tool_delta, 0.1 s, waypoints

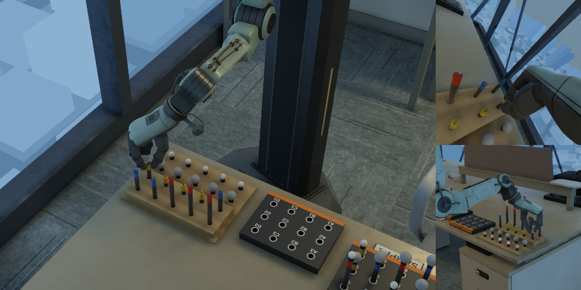R -179 1127 1134, -7 100 -1, -98 -7 -18, 0, tips 19 41 148, 22 67 150, 8 52 86, -13 48 76. Camera 1204, 0 68 73, 100 0 0

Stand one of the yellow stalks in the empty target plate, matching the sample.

R505495459500501487500t501509498i501492497m500500496r500500497
